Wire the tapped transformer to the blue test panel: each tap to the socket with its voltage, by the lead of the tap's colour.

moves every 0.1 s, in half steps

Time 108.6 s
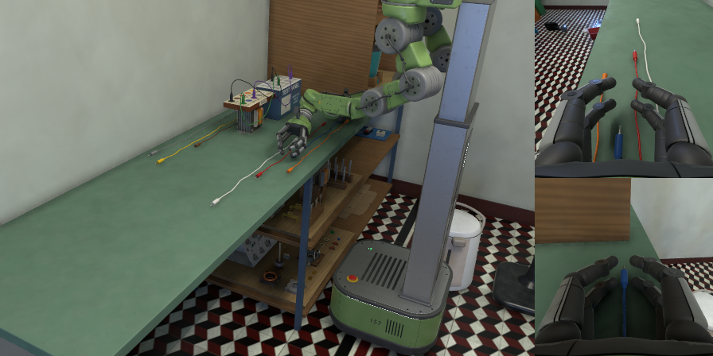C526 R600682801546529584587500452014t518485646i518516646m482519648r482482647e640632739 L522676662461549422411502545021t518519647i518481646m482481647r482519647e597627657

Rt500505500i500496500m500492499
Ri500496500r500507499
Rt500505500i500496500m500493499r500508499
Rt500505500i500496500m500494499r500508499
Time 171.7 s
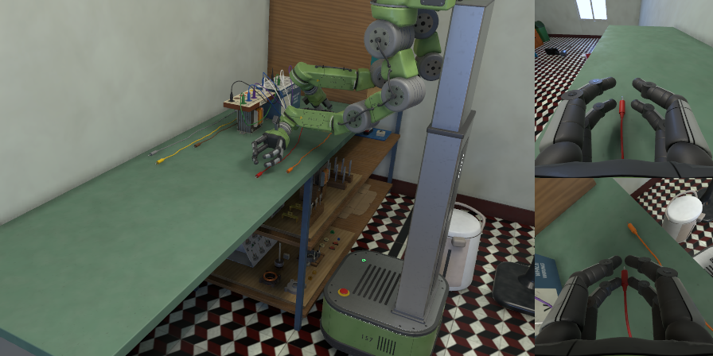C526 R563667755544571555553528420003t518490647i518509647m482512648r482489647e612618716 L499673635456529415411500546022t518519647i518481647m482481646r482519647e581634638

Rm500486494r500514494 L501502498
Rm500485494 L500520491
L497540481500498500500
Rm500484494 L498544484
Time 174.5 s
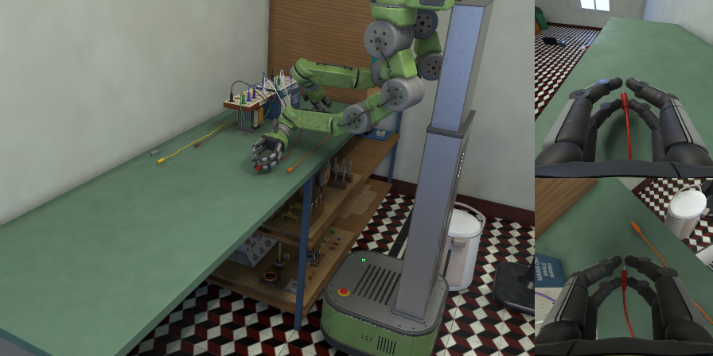C526 R562665756541573555552531420003t518490647i518509647m482511647r482489647e614618716 L499676635457534416410494543003t518510647i518490647m482491647r482515648e581634637

R483452528500498529500r500520491 L507460529530488520500r500492497
R481454529501498527500 L506462531531488518500m500508496r500491497
R482456527500498524500m500477489 L507464529529490517500r500490496
R488470517500498515500 L504476519519494511500r500489496
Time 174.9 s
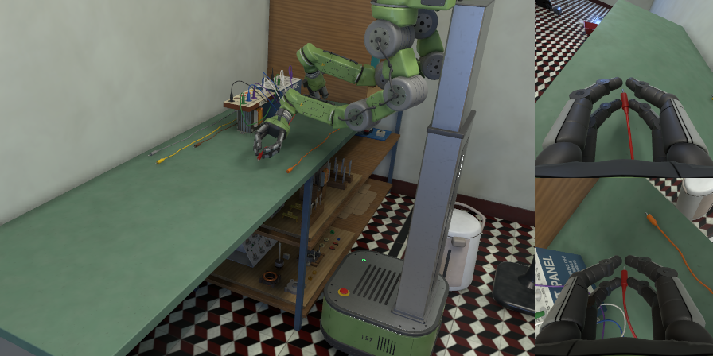C526 R558655762526579555546540421003t518490647i518509647m482511647r482489647e617620717 L500669641458546422409474533004t518510647i518490647m482491647r482515648e582632637

R496488505501500507500m500477488r500521490 L501490507508496506500r500488496
Lm500508496r500488496
Rm500477488 Lr500487496
Lr500487495
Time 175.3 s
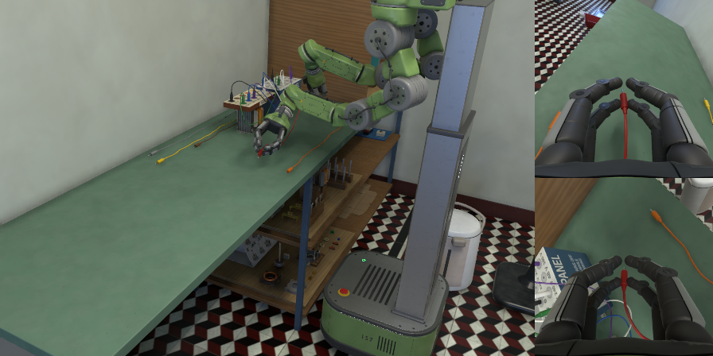C526 R556653763522580555544543421003t518490647i518509647m482511647r482489647e617620718 L500667643458549424410468529004t518510647i518490647m482489647r482513647e582632637

L503498499r500487495
Rm500476488r500522489 Lm500510496r500487495
Lr500487495
R503500499 Lm500511496r500486495
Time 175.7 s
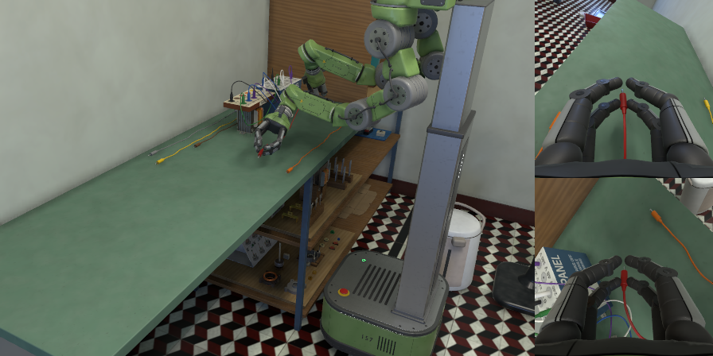C526 R556653763522580555544543421003t518490647i518509647m482511647r482489647e617620718 L500667643458549424410468529004t518510647i518490647m482489647r482512647e582632637

Rr500523489
Lm500512495r500486494
hold
Rm500476487r500523488 Lm500513495
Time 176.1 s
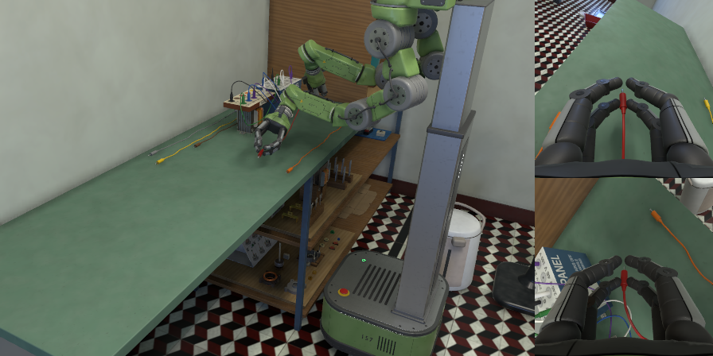C526 R556653763522580555544543421003t518490647i518509647m482511647r482489647e617620718 L500667643458549424410468529004t518510647i518490647m482488647r482511647e582632637

Rm500475487r500524488 Lr500486494
R497486507499498508500 L503488508511498505500m500514495
R487468518498498519500 L505474522523494512500m500514494r500486493
R482456525500498524500 L509464530529490517500m500515494
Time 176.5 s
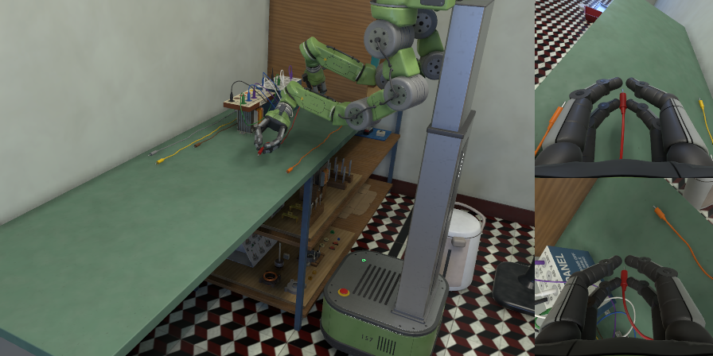C526 R555650765517582555542545421003t518490647i518509647m482511647r482489647e617621718 L500664645458553427411463525004t518510647i518490647m482488647r482511647e582631637

R482454527501498527500 L508464532530488520500r500485493e501486503
R482454527501498527500r500525488 L506464531533488519500m500516493e502486501
R482456527499500526500 L508464532533488519500
R480456526499500526500m500474487r500525488 L508464532533488519500m500517493
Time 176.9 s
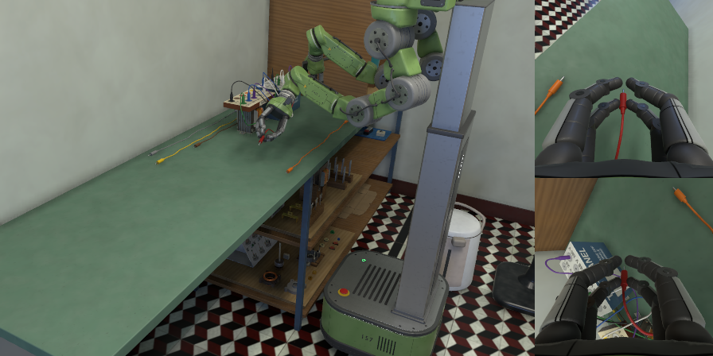C526 R550641771501583555533552421003t518490647i518509647m482511647r482489647e617622720 L502657652455563437416447507004t518510647i518490647m482488647r482510647e583629637

R479456528499500526500m500474486r500525487 L505464533531488518500
R479460528498502523500 L506466531531490518500m500517492
R478464525495504522500r500526487 L507466534532490521500m500518492r500485493
R476472524492508518500 L508468532532488521500
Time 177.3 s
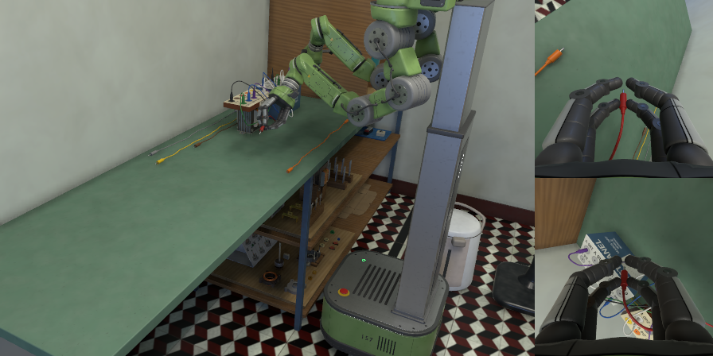C526 R545633777487583554523555420003t518490647i518509647m482511647r482489647e614622722 L503651659450570449424436487004t518510647i518490647m482488647r482511647e583629637

R474478524489512515500 L507466534533488519500m500518492r500484493
R473482521486514511500m500473486r500526486 L506466536532490516500m500519492
R475486522483514510500 L505468537532490516500m500519491
R475486522483516510500 L504468545531488514500
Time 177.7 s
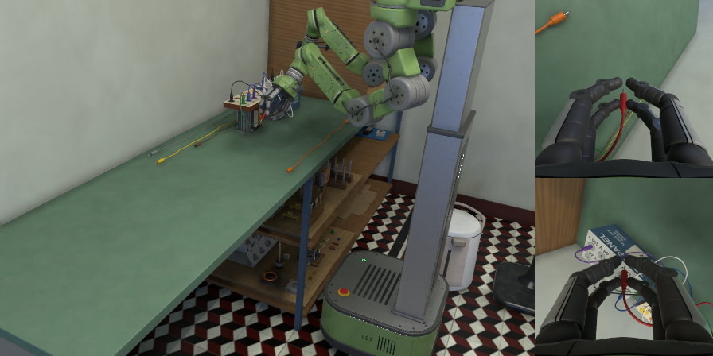C526 R539630781485587546510548413003t518490647i518509647m482511647r482489647e607619728 L504644667445574461435433465004t518510647i518490647m482488647r482511647e583629637

R472486523483516510500r500527486 L501468557530490507500m500520491
R472486523483516510500m500473485 L497466575529490498500
R473488521483516510500 L493466589526492490500r500483493
R472486523483518510500 L491464599527492484500
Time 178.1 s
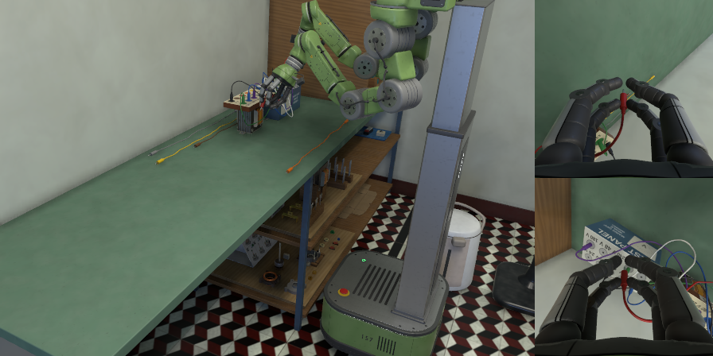C526 R533627786484592537497537407003t518490647i518509647m482511647r482489647e600613734 L503638683447581473438442447004t518510647i518490647m482489647r482511647e577625647

R472486523483518510500m500472485r500527485 L491464603528494482500m500521490
R473486521481516509500 L491464603530494483500r500482492
R473486521483516510500 L493466604530494483500
R473484521483516510500r500528485 L493466604530494483500
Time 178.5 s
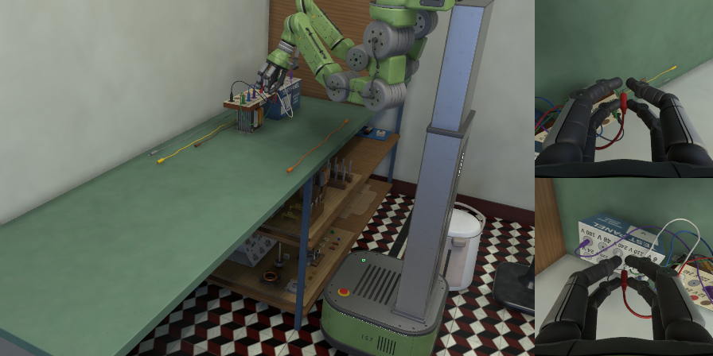C526 R526625791482595526483523404003t518490647i518509647m482511647r482489647e593608741 L501631705460591487435462434004t518510647i518490647m482489647r482511647e567614661

R473486521483516510500 L491466603530494483500
R472488518483516510500 L490466601528494482500r500481491
R470490517483516510500m500471484 L490468601528494482500m500521490
R469496515487514510500 L481476592528496486500m500522489r500480491
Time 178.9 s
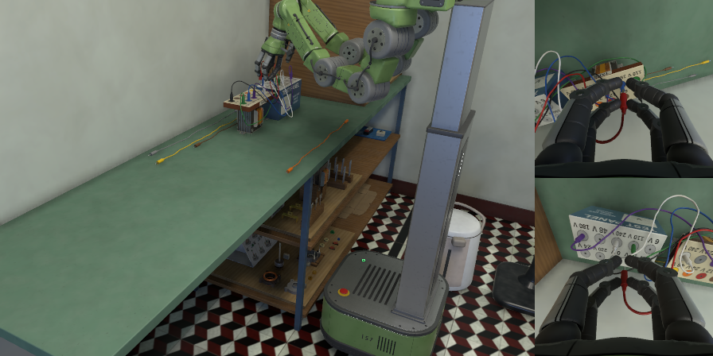C526 R520623795479596516471509405003t518490647i518509647m482511647r482489647e588604748 L500624728472596503435484425004t518510647i518490647m482489647r482511647e556606674

R465506511490512509500 L469488580525496489500
R463518505492510508500 L449506561520494494500
R462528501495508507500r500529484 L433524542516494498500r500480490
R469538497498504505500 L433542527511496500500
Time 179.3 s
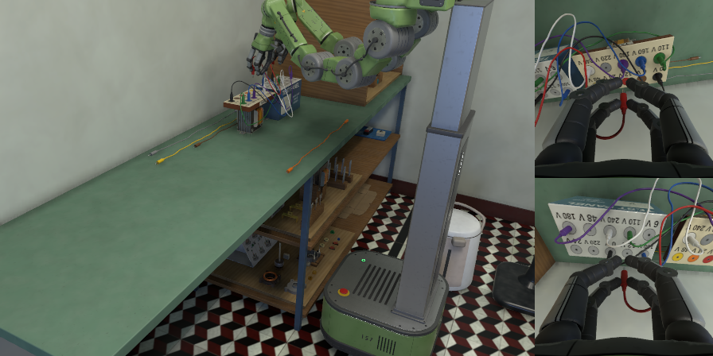C526 R512627797475596511463502407003t518490647i518509647m482511647r482489647e583604752 L490625743477596514438497421004t518510647i518490647m482489647r482511647e546605682

R477540497499502506500 L447550516508498501500r500479490
R489530495 L469540506
Rm500470483 Lm500523488r500479490e505484485
Le508478486
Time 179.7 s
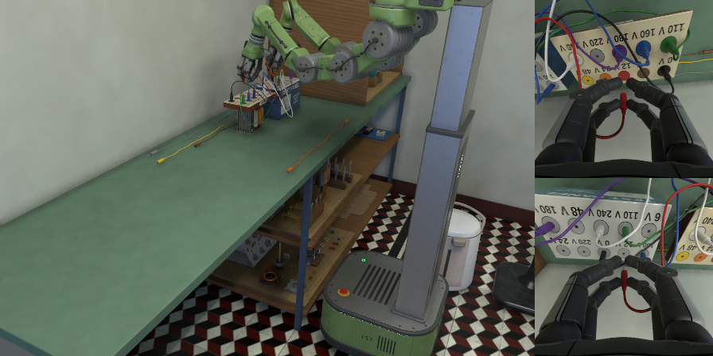C526 R508633797473596511462500407003t518490647i518509647m482511647r482489647e583608752 L482633746477596517439500421004t518510647i518490647m482489647r482511647e543606683

R503496497500500500500 L502500495
L500502496502500501500r500478489
Rr500530483
Lm500524488
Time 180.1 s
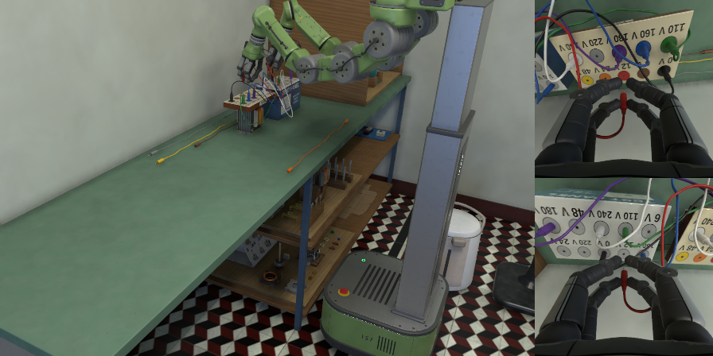C526 R509633797473596511462500407003t518490647i518509647m482511647r482489647e583608752 L482633746477596518439500421004t518510647i518490647m482489647r482511647e543607682

hold
hold
Rm500469483 L504496495r500477489
R502494495m500469482 L503496493m500524487
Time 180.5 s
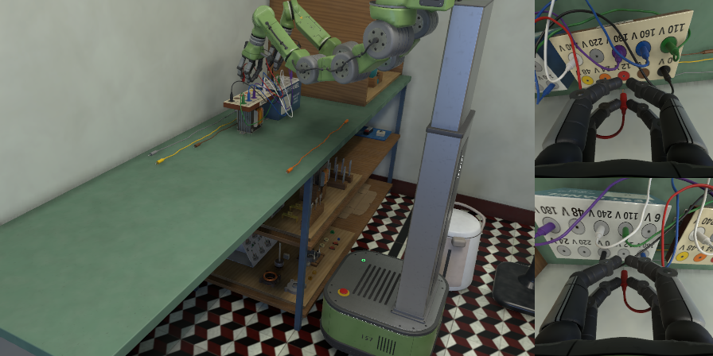C526 R509633797473596511462500407003t518490647i518509647m482511647r482489647e583608752 L482633745477596518439500421004t518510647i518490647m482489647r482511647e543607682

Lr500477488
Lm500525487
Rr500531483
Lr500476488
R502504496r500531482 L503504497
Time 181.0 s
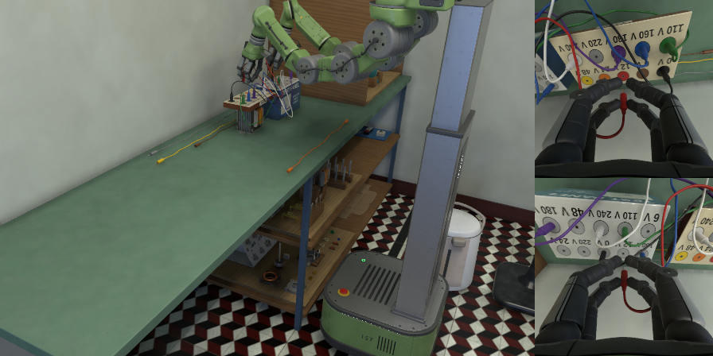C526 R509633797473596511462500407003t518490647i518509647m482511647r482489647e583608751 L482633745477596518439500421004t518510647i518490647m482489647r482511647e543607682

R501520498 L503520499499500502500
R501534498503500499500m500468482 L501536498498500504500
R503542499 L500544500498500504500
R503538499m500468481 L500540500m500526486r500475487
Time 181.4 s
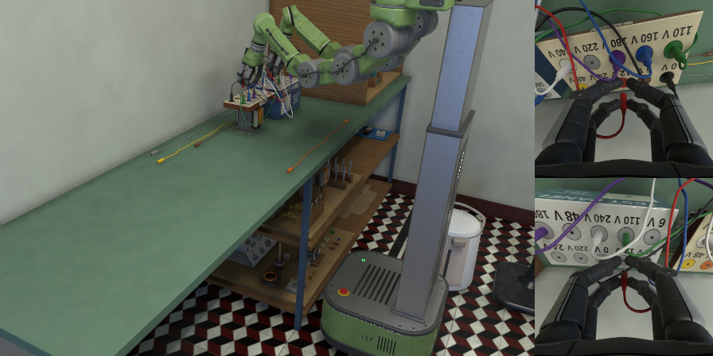C526 R509640797474596512462501407003t518490647i518509647m482511647r482489647e584612751 L482641746475595517439498421004t518510647i518490647m482489647r482511647e545611681

R501526498r500532482 L501528498501500503500
R501516498 L502516496
R501510498 L503510497
R501508498 L501506498
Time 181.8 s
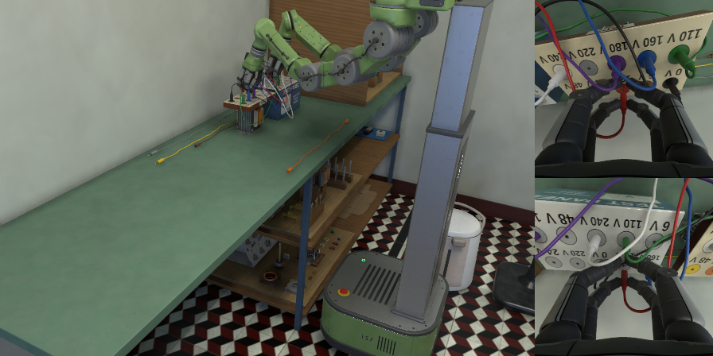C526 R508643797473596512462501407003t518490647i518509647m482511647r482490647e584614750 L482644746474595517439498421004t518510647i518490647m482489647r482511647e546613680

R500506500 L500504500r500474487
R498506499r500532481 L497504501m500527486
R500506500 L498504499
R500506500m500467480 L499504497r500474486
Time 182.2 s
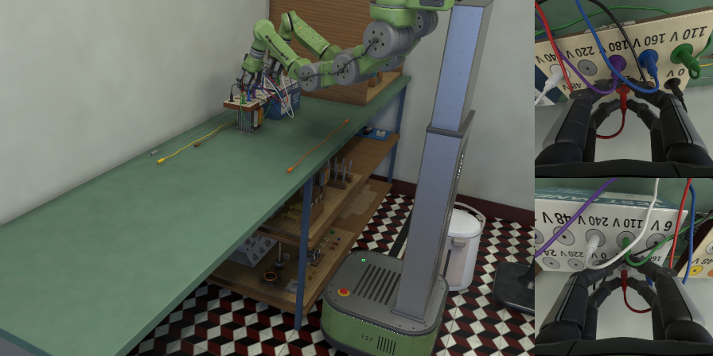C526 R508645797473596512462501407003t518490647i518509647m482511647r482490647e584614750 L481645746474595517439498421004t518510647i518490647m482489647r482511647e545613681

R503506499 L502504496m500527485
R503506497 L503504497
L503504497r500473486
hold
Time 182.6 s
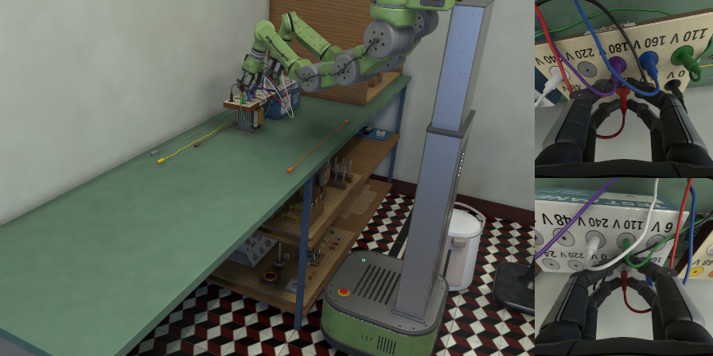C526 R508645797473595513462502407003t518490647i518509647m482511647r482490647e584615750 L482646746474595517439498421004t518510647i518490647m482489647r482511647e546614680

hold
R503508499 L503506499m500528485
R503512499m500466480 L503510499r500473485
R503516499r500533481 L503514499
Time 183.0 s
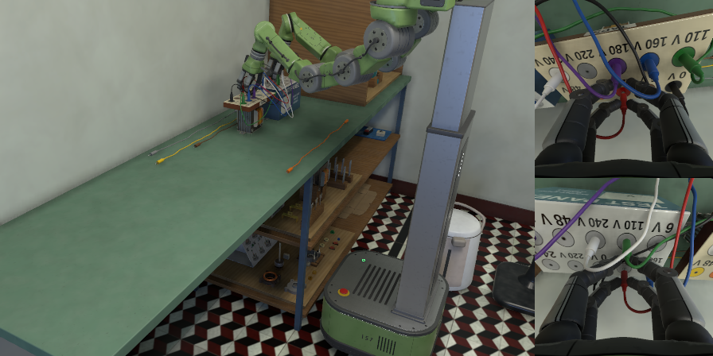C526 R508646797473595513462502407003t518490647i518509647m482511647r482490647e585615750 L482647746474595518439498421004t518510647i518490647m482489647r482511647e546614680

R503518499 L503514499r500472485
Rm500466479r500533480
Rt500504500i500497500m500480491r500519492 Lt500497500i500503500m500516493r500485493
Rt500506500i500495500m500493498r500506498 Lt500494500i500505500m500505499r500495499
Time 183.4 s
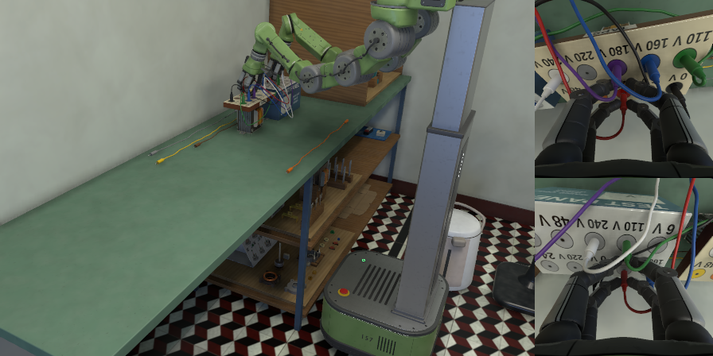C526 R508646797473595513462502407001t518492647i518509647m482511647r482490647e585616750 L482647746473595518439498421001t518509647i518491647m482489647r482511647e546615680

R503508499i500495500m500497500r500502500 L501506498i500505500m500502500r500498500
Rt500506500i500494500m500498500r500501500 L501504498t500494500i500506500m500501500r500499500
R503506499t500496499i500502499m500497499 L500500500t500504499i500498499r500497499
Rt500489498i500509498m500502498r500496499 Lt500511499i500492499m500497499r500503499
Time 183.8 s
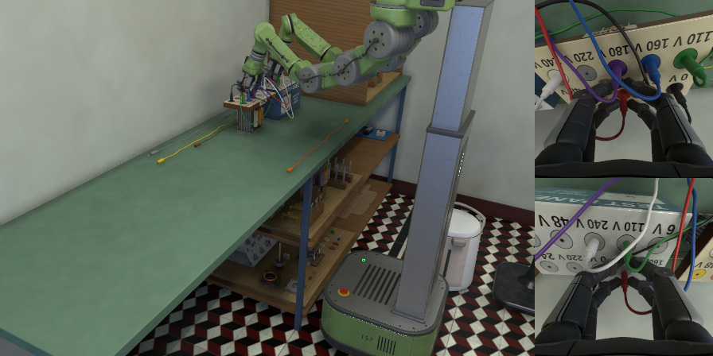C526 R508647797473595513462502407000t518493647i518508648m482513648r482489647e585616750 L482648746474595517439498421000t518507647i518492647m482488647r482512647e546615680

R503502499t500487498i500510498m500502498r500495499 Lt500513498m500496499
R503502499t500492499i500508499m500503498r500495499 Lt500507500m500496499r500503499
Rt500498500i500503500r500494500 Lt500503500
Rt500502501m500501500 Lm500499500
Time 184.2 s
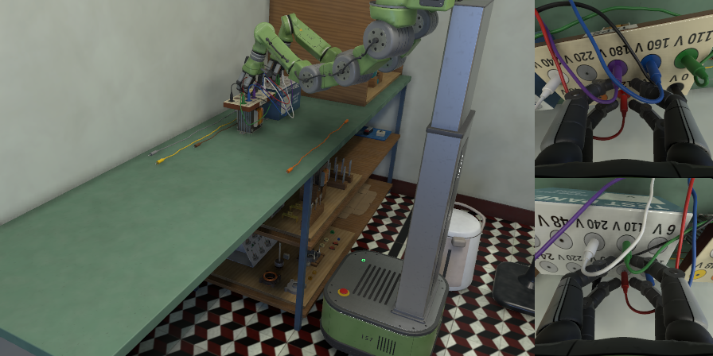C526 R508647797473596513462502407017t518483646i518516646m482515646r482487645e585616750 L482648746474595517439498421015t518517646i518485647m482484646r482515646e546615680

Ri500499501r500494502
Rm500500501r500494502
Rr500494502 Lt500499500
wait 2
Rr500495502
Lt500500501
L503500499
hold
Lt501500500
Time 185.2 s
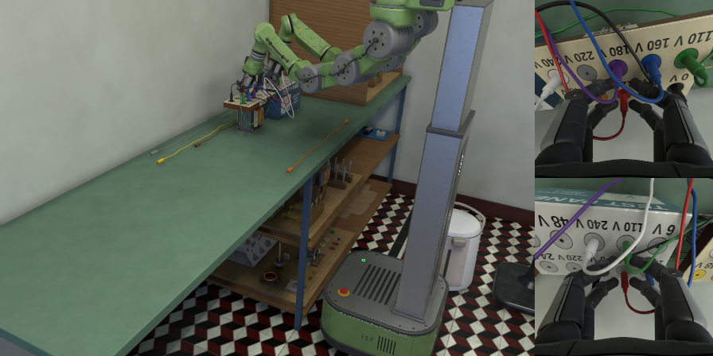C526 R508647797473596513462502407015t518485647i518515647m482516647r482484647e585616750 L482648746474595517439498421014t519515647i518485647m482484646r482516646e546615680

Rt500500499
hold
R503498499 L500494500
R499474497r500497500 L497472501502500496500
R495454496497500501500 L497452501501500494500t499500500
R496460498t500500501 L498462499
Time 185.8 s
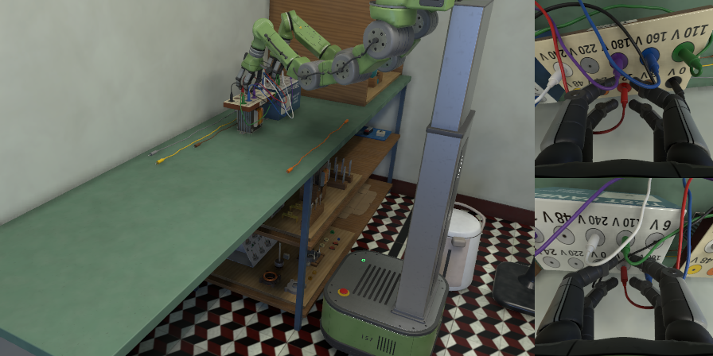C526 R507642797473596512462501407015t518485646i518515647m482515647r482482647e584613750 L481643747476595518439499421014t519515647i518485647m482484646r482516646e544611681

Rr500501500
Rr500503500
hold
Rt500506500i500494500m500495500r500506500 Lt500494500i500505500m500504500r500496500
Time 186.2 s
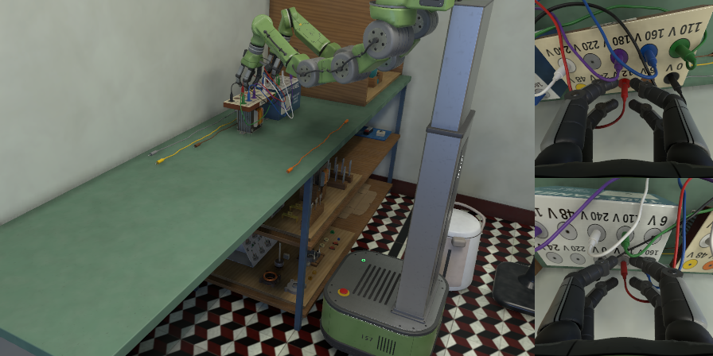C526 R507641797473596511462500407015t518485647i518515647m482515647r482483647e583612751 L481642747477596517439500421014t518515647i518485647m482484646r482516646e544610682

Rr500506500
R502498496t500506500i500494500m500495500r500506500 Lt500494500i500505500m500505500r500496500
Rt500506500i500494500m500495500r500507500 Lt500494500i500506500m500505500r500496500
Rt500506500i500494500m500495500r500506500 Lt500494500i500506500m500505500r500496500
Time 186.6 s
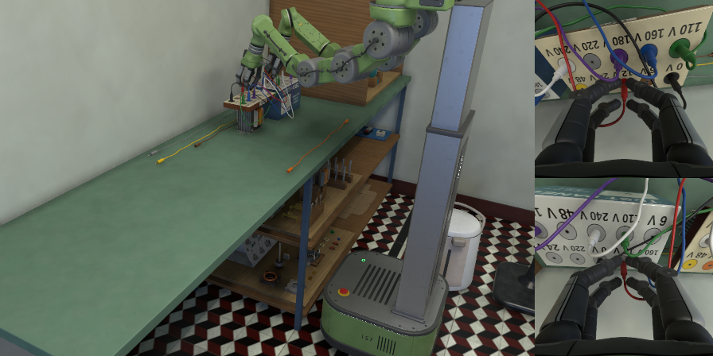C526 R507641797473596511462500407002t518492647i518509647m482510647r482490647e583612751 L481642747477596517439500421002t518508647i518490647m482489646r482511646e544610682

Rt500506500i500494500m500495500r500507500 Lt500494500i500506500m500505500r500496500
Rt500506499i500493499m500494499r500507499 Lt500494499i500506499m500505500r500496500
Rt500506499i500493499m500493499r500508499 Li500507499m500505500r500495500
Rm500495499r500504498 Lt500495499i500508499m500506500r500494500
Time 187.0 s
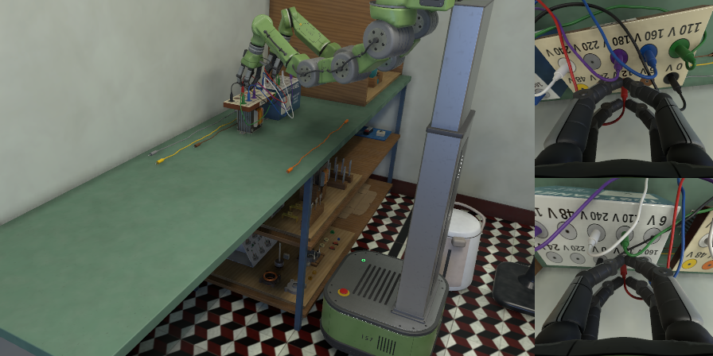C526 R507641797473596512462501407000t518495648i518507649m482509648r482492649e583612751 L481641747477596518439500421000t518504648i518492648m482492647r482509647e544610682

Rt500514493i500479489m500481490r500521489 Lm500507499r500493499
Rt500529481i500459471m500460473r500541471 Lt500496498i500507497m500505498r500495498
Rt500540467i500446447m500447451r500554448 Lt500484492i500523488m500521489r500479489
R503500499t500542463i500445440m500445444r500556441 L502504496t500469480i500542469m500540471r500460472
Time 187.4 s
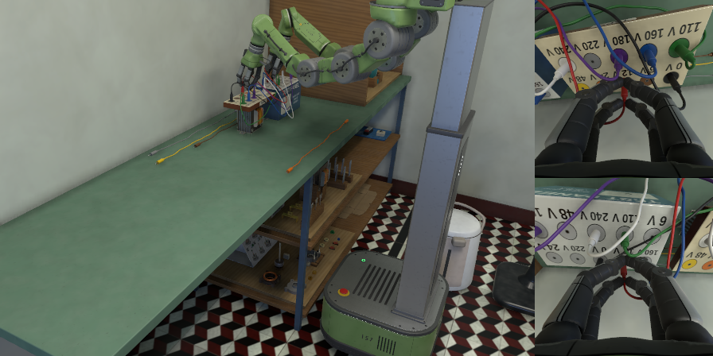C526 R507641797473596512462500407000t518498647i518506648m482508648r482493648e583612751 L481641747476596518439500421000t518505648i518493649m482492648r482509648e544610682

R503502499m500445444 L502504496t500458466i500554447m500553449r500447450
R504506502m500449446r500553443 L502508496t500458464i500554443m500554446r500446447
R503512499t500540465i500444440m500448447 L502512496t500462470i500552451m500551454r500449455
R503516499 L502516496t500466475i500549458m500547461r500452462
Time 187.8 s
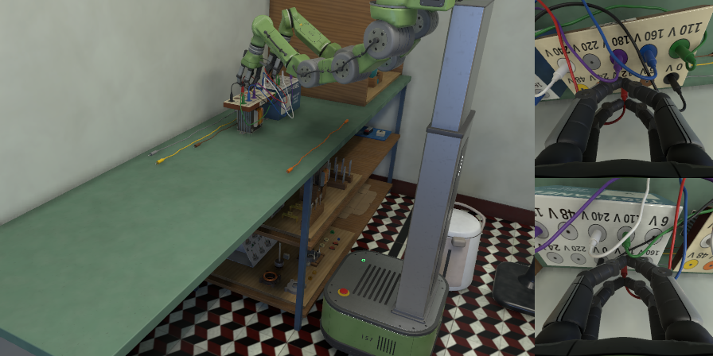C526 R508641797472595512462501407000t518499646i518507648m482505646r482495647e584613751 L481642747476595518439500421000t518502647i518493648m482493647r482508647e544610681

R501522498r500554443 L502520496t501469479i500546464m500543467r500456468
R501528498 L501526498t501473482i500542470m500539473r500460473
R501532498 L500530500499500497500t501477486i500537476m500534479r500465479
R500536500 L500532500t500480489i500531481m500529484r500471484
